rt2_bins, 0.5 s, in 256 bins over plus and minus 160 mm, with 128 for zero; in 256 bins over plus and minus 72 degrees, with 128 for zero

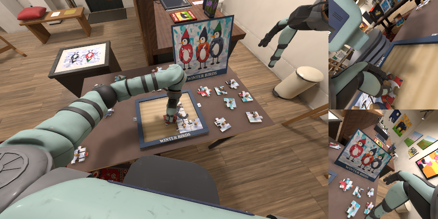R 503 -247 315, 0 0 -100, 100 0 0, 81, tips 13 -10 103, 18 89 104, 3 90 105. L 381 27 33, -4 1 -100, 100 8 -3, 13, tips 13 -28 105, 20 -53 106, 6 -53 105. Camera 145 -8 529, 48 13 -87, 18 -98 -4

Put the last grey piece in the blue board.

0 128 128 128 128 128 128 0 128 128 128 128 128 128 128 128 128 128 128 176 128 128 128 169 128 132 128 128 126 128 127 126 128
